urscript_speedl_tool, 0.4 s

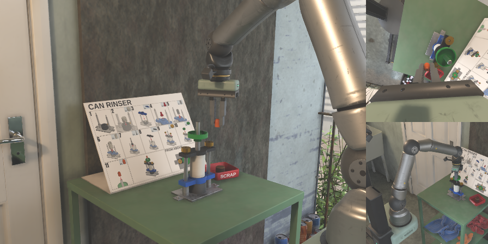R 103 222 1079, 0 100 0, -93 0 37, 15. Camera 450, 0 20 98, 100 -1 0

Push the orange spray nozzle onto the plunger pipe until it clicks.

speedl(in_tool([0.015, 0.115, -0.085, 0.01, 0.00, -0.17]), a=5)
rq_move(255)
